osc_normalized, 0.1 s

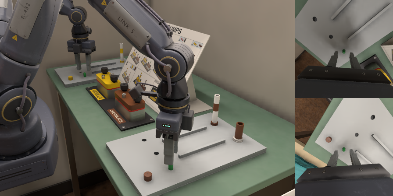R 378 -427 44, -1 0 -100, 71 71 -1, 37. L 378 293 43, 0 0 -100, 71 -71 0, 37. Base. Camera 83 -877 439, 42 80 -42, 88 -47 -1

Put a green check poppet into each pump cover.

[-0.001, 0.001, -0.005, -0.005, -0.010, 0.005, 0.45, -0.002, 0.004, -0.008, 0.010, -0.003, 0.004, 0.45, 0.000, 0.000, 0.000]
